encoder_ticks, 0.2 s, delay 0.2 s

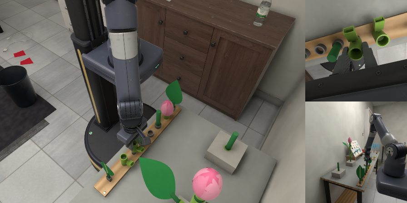R joints 45 49 103 0 28 -46, 335 -271 88, 0 0 -100, 1 -100 0, 27. Torso joints 544. Base. Camera 641 -575 850, -38 52 -77, 79 61 2
2556,2601,3222,2051,2367,1530,27,544,0,0,2048

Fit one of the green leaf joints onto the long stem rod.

2476,2542,3207,2049,2441,1469,0,544,0,0,2048
